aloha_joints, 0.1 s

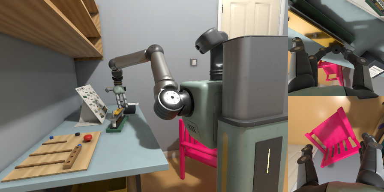R joints -18 141 18 97 -74 46 30, 485 -430 134, 0 0 -100, 0 100 0, 126, tips 0 -75 145, 23 74 147, 0 74 147, -23 74 147. L joints 138 -11 124 88 70 48 28, 541 398 121, -1 0 -100, 99 17 -1, 20, tips 0 21 144, 23 -91 139, 0 -17 146, -23 -87 141. Torso joints 445. Base. Camera -491 492 338, 95 -26 -15, -27 -96 -6
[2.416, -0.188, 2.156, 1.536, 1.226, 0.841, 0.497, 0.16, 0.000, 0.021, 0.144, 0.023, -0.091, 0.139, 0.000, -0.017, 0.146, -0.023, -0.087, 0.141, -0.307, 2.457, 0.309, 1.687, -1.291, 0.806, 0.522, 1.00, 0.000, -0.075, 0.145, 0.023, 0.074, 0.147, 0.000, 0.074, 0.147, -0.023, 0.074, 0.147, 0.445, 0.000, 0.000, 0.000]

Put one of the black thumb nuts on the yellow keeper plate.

[2.432, -0.181, 2.176, 1.542, 1.201, 0.853, 0.622, 0.16, 0.000, 0.021, 0.144, 0.023, -0.092, 0.138, 0.000, -0.017, 0.146, -0.023, -0.086, 0.141, -0.307, 2.456, 0.308, 1.687, -1.291, 0.806, 0.522, 1.00, 0.000, -0.075, 0.145, 0.023, 0.074, 0.147, 0.000, 0.074, 0.147, -0.023, 0.074, 0.147, 0.445, 0.000, 0.000, 0.000]
